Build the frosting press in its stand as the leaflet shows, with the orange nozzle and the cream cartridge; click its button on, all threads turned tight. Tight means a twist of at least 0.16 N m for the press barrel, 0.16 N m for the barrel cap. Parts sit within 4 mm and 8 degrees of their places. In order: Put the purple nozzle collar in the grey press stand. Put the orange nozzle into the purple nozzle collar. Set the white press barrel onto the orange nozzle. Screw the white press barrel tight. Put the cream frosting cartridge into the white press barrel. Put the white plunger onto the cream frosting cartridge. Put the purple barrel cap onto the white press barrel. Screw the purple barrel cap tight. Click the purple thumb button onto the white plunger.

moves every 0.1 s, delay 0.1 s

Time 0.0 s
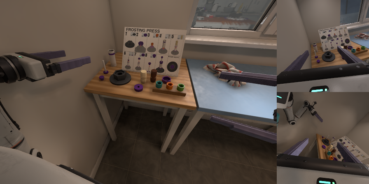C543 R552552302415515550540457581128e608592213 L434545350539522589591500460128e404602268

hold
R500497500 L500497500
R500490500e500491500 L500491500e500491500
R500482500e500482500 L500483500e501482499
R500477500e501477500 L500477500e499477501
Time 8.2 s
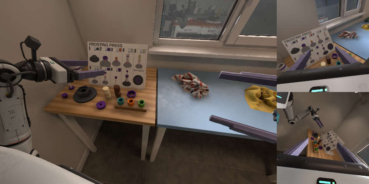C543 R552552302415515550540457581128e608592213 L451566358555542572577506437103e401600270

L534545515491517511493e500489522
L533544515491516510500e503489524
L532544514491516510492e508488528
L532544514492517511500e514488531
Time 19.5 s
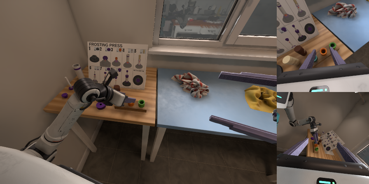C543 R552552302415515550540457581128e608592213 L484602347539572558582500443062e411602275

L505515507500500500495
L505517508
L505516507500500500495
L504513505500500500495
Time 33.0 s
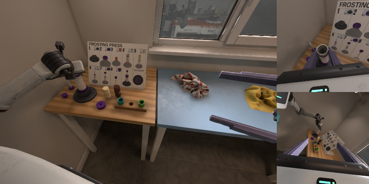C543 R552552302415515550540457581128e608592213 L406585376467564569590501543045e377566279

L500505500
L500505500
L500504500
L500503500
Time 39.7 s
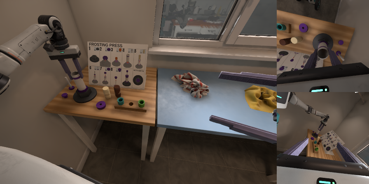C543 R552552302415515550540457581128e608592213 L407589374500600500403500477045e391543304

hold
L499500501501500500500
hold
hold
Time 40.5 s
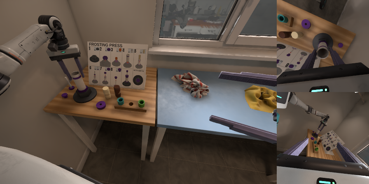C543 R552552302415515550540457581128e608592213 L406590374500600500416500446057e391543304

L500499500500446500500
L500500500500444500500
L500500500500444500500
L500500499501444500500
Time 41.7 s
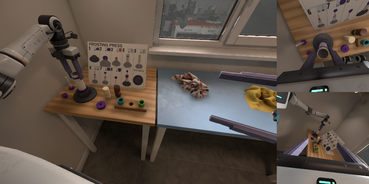C543 R552552302415515550540457581128e608592213 L406589374500600500600500496057e392546304

L500500500500444500500
L500501500500444500500e499499499
L500500500501444500500
L500499500501444500500
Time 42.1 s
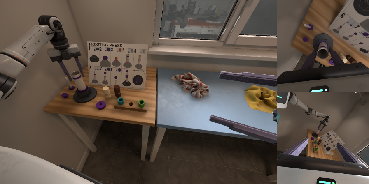C543 R552552302415515550540457581128e608592213 L406589374500600501569500573057e392546304

L500500500500445500500
L500500501500445500500e501499501
L500500500500444500500
L500500500500443499500
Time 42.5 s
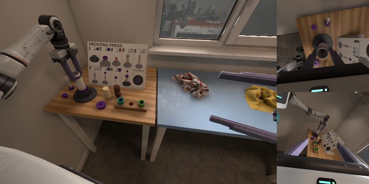C543 R552552302415515550540457581128e608592213 L406589374499600501492499600057e393546304

L500501500500446499500
L500500500500451500500
L500500500500465500493
L500500500500484500500
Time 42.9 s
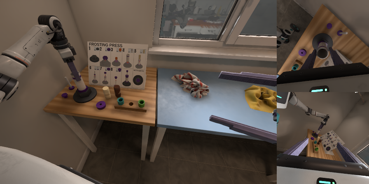C543 R552552302415515550540457581128e608592213 L406589374500600501429499571057e393548305

hold
hold
L500500500500500500493
hold
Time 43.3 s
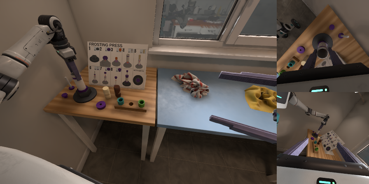C543 R552552302415515550540457581128e608592213 L406589374500600500427500568046e393548305

L499500500500500500493
hold
L500500500500500500493
L500500500500500500504
hold
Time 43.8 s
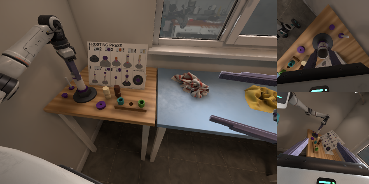C543 R552552302415515550540457581128e608592213 L406589374500600500427500568045e393548305

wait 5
L500500500500517500500
L500500500500535501500
L499501500500546501500
L499500500500552500500
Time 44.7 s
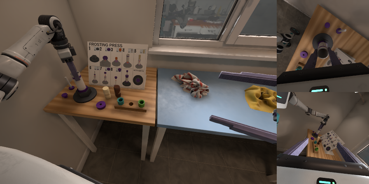C543 R552552302415515550540457581128e608592213 L406589374500600500463500593045e393547304

L499500500500556500500
L499501500500557501500
L499501500500557501500
L499501500500556501500
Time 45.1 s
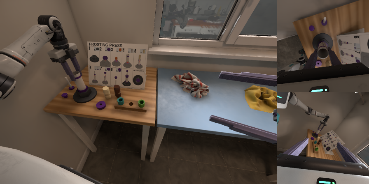C543 R552552302415515550540457581128e608592213 L406590374500600500546500589045e392546304

L499501501500556501500
L499501501501557501500
L499501501501557501500
L499501501501556501500
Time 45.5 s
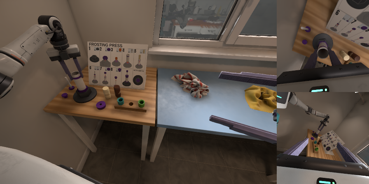C543 R552552302415515550540457581128e608592213 L406590374500600500597500524045e391544304

L499501501500556501500
L499501501500557501500
L499501501501557501500
L499501501501557501500
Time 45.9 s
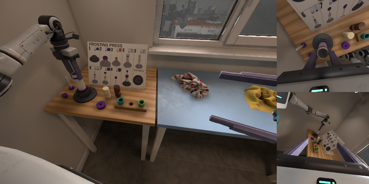C543 R552552302415515550540457581128e608592213 L406590374501600500582499442045e391543304

L499500501501557501500
L499500501501556501500
L499500501501556501500
L500500501501557501500
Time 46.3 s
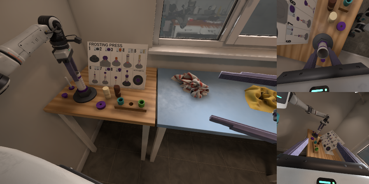C543 R552552302415515550540457581128e608592213 L406590374501600500510500400045e391543303

L500500501501557501500
L500500501501557501500
L500500502501556501500
L500500502501556501500
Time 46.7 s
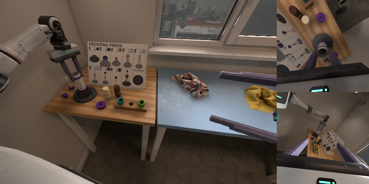C543 R552552302415515550540457581128e608592213 L406590374500600500431500427045e391542303

L500500501501552501500
L499500501501544500500
L499500501501527500500
hold
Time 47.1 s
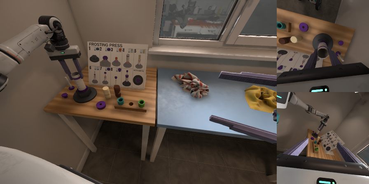C543 R552552302415515550540457581128e608592213 L406590374500600500402500481045e390541303

hold
hold
L500500501501500501512
hold
hold
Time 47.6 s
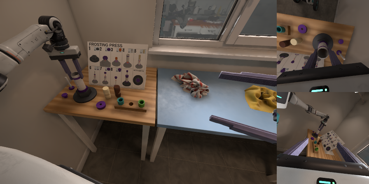C543 R552552302415515550540457581128e608592213 L406590374500600500401500483045e390541303

hold
hold
hold
L500501500500491500500
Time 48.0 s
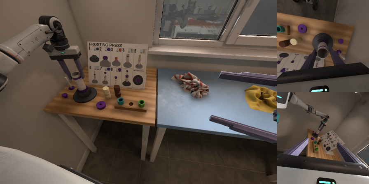C543 R552552302415515550540457581128e608592213 L406590374500600500401500483057e390541303

L500501500500476500500
L500500500500462500500
L500500500500452499500
L500500500500447499500
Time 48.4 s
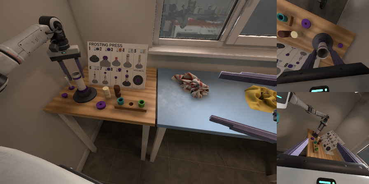C543 R552552302415515550540457581128e608592213 L406590374499600500417500444057e391542303

L500500500500445500500
L501500500500445500500
L501500500500445500500
L500500500500445500500
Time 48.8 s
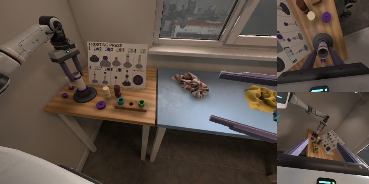C543 R552552302415515550540457581128e608592213 L406590374500600500486500401057e391543303

L500500500500446500500
L500500500501446500500
L500500500501445500500
L500500500500445499500
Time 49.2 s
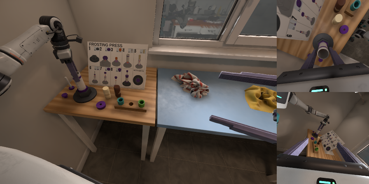C543 R552552302415515550540457581128e608592213 L406590374499600500563501423057e391543303

L500500500500445499500
L500500500500445500500
L500500500500445500500
L500500500500446500500
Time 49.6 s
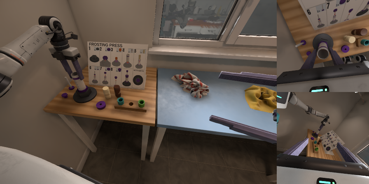C543 R552552302415515550540457581128e608592213 L406590374500600500600500495057e392544304

L500500500500446500500
L500500500500445500500
L500500500500445500500
L500500500500445500500
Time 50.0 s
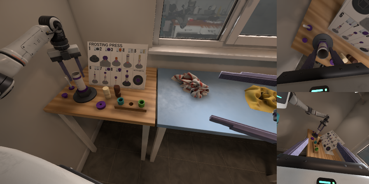C543 R552552302415515550540457581128e608592213 L406590374500600500571500570057e392545304

L500500500500445500500
L500500500500448500500
L500500500500453500500
L500500500500465500493
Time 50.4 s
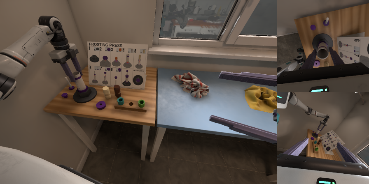C543 R552552302415515550540457581128e608592213 L406590374500600500499500600057e392547304

L500500500500484500500
L500500500500496500500
hold
L500500500500500500493
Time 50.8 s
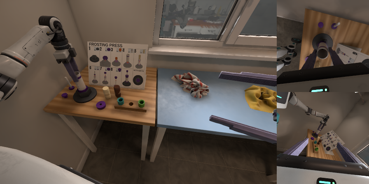C543 R552552302415515550540457581128e608592213 L406590374500600500476500597050e393547304

hold
L500500500500500500493
hold
hold
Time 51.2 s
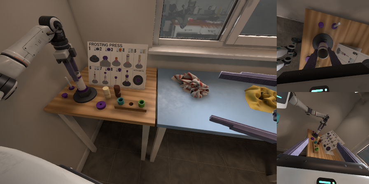C543 R552552302415515550540457581128e608592213 L406590374500600500476500597045e393547304

hold
L500500501500516500500
L500500500500533500500
L500500500500543500500
L500500500500549500500
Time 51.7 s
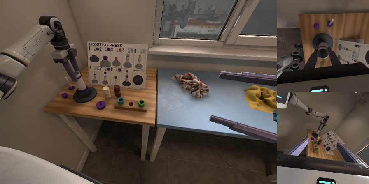C543 R552552302415515550540457581128e608592213 L406590374500600500517500599045e393546304

L500500500500552500500
L499500500500552500500
L499500500501552500500
L499500500501552500500
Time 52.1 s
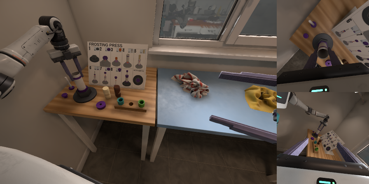C543 R552552302415515550540457581128e608592213 L406590374501600500582499557045e392545304

L500500501500552501500
L500500501500552501500
L499500500501552501500
L499500500501552500500
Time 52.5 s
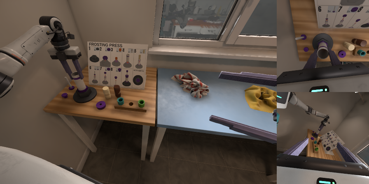C543 R552552302415515550540457581128e608592213 L407590374500600500598500482045e391544304

L499500501501552500500
L499500501501552501500
L500500501501552501500
L500500501501552500500
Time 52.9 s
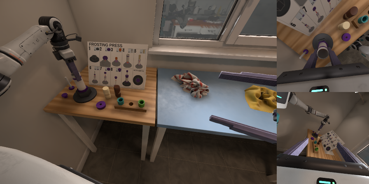C543 R552552302415515550540457581128e608592213 L406590374500600500557500418045e391543303

L499500501501552500500
L500500501501552500500
L500500501501548501500
L500500501501542501500
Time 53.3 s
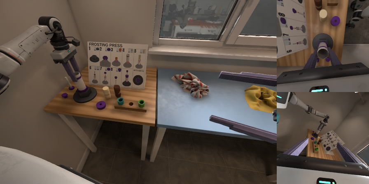C543 R552552302415515550540457581128e608592213 L406591374500600500484500401045e391543303

L500500501501533500500
L500500501501525500500
L500500501501521500500
L500500501501521500500
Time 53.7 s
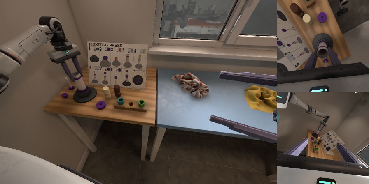C543 R552552302415515550540457581128e608592213 L406591374500600500447500415045e391542303

L500500501500522500504
L501499500500522500500
L501500500500522500500
L501500500500521500500
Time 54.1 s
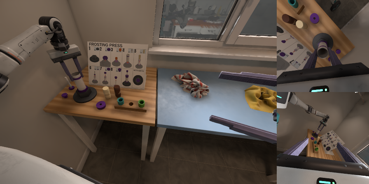C543 R552552302415515550540457581128e608592213 L406591374500600500424500435046e391542303

L500500500500513500500
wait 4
L500500500500502500517
hold
hold
hold
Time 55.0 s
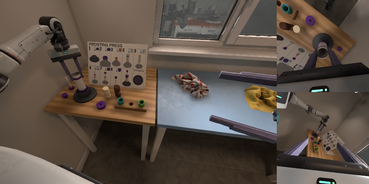C543 R552552302415515550540457581128e608592213 L406591374500600500418500442045e391542303

hold
hold
hold
hold
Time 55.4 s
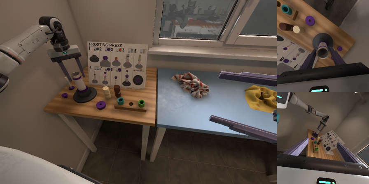C543 R552552302415515550540457581128e608592213 L406591374500600500417500444062e391542303

hold
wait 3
L500489500
L500479499501499500500
L504475498502494500500
